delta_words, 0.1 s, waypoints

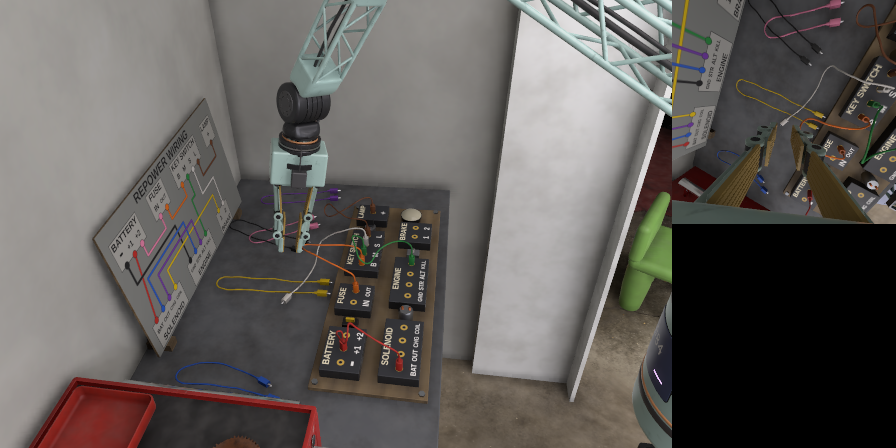R -155 860 1060, -17 98 -12, 98 19 11, 29. Base. Camera 1027, -3 61 79, 100 6 0

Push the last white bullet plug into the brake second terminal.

R right 1 down 48 tipnear 8 cw 26 tipright 4 B500500500
